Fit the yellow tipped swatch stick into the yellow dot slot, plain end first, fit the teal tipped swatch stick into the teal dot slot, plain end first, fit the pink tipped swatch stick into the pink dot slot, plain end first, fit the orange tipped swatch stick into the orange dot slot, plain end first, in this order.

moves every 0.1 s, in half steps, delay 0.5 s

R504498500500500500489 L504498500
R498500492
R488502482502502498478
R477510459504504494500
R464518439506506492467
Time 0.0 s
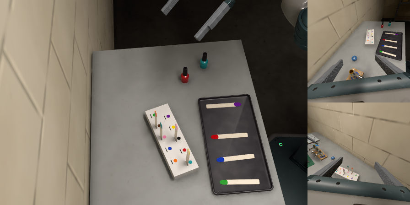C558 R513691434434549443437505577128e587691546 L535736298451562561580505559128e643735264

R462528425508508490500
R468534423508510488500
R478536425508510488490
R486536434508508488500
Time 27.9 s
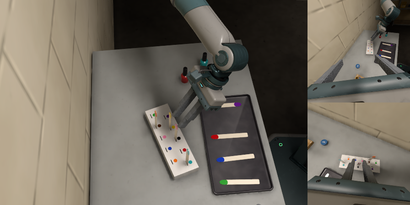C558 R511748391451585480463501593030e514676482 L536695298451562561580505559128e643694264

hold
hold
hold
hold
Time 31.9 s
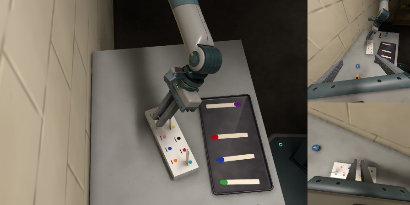C558 R496750391451585480463500593015e516675487 L535695298451562561580505559128e643694264

hold
R502492498498500508500
R502488498494500516500e498498494
R504486500491500522500e502508498
R504490500491500522500e502512502
R506496502494500516500e502512502
R504504502
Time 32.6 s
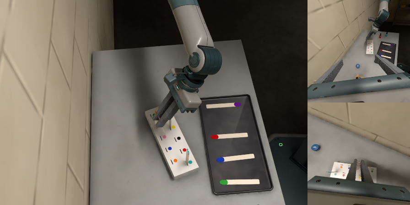C558 R496751391451585480463500593015e516675487 L535695298451562561580505559128e643694264

R502504500
R502504500
hold
hold
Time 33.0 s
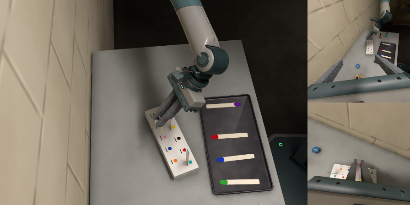C558 R496749391441577476463500593015e516676487 L536695298451562561580505559128e643694264

hold
hold
hold
R502498498
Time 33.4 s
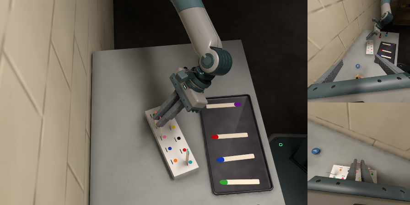C558 R496750391440577476463500593015e516676487 L535695297451562561580505559128e643694264

R500502498
R500504498
R502508500
R504510500
R504512500
R502512500
R502512500
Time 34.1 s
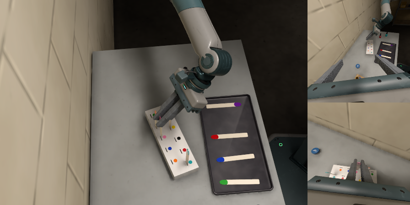C558 R496751391440577476463500593015e516677487 L535695298451562561580505559128e643694264

R504512500
R504512500
R504512500
R502512500
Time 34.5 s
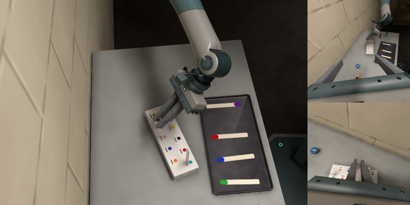C558 R496753391440577476463500593015e516678487 L535695298451562561580505559128e643694264

R502512500
R502512500
R504512500
R504510500
